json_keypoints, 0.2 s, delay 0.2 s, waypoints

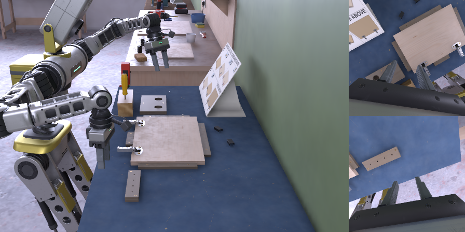R 328 -402 1006, 0 -1 -100, 0 -100 1, 45. L 400 286 1106, 25 -16 -96, -54 -84 0, 52. Base. Camera 684 -1496 1647, -11 91 -40, 99 13 1
{"right": {"points": [327.7, -400.9, 1125.8, 327.9, -369.0, 1005.6, 327.7, -434.1, 1005.9]}, "left": {"points": [370.8, 305.0, 1221.1, 380.7, 255.6, 1106.3, 420.0, 316.5, 1106.3]}, "base": [0.0, 0.0, 0.000]}

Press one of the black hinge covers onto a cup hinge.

{"right": {"points": [328.4, -400.7, 1125.7, 328.4, -368.7, 1005.6, 328.5, -433.8, 1005.9]}, "left": {"points": [371.8, 305.0, 1221.1, 381.7, 255.6, 1106.3, 420.9, 316.5, 1106.3]}, "base": [10.6, -1.3, -0.206]}
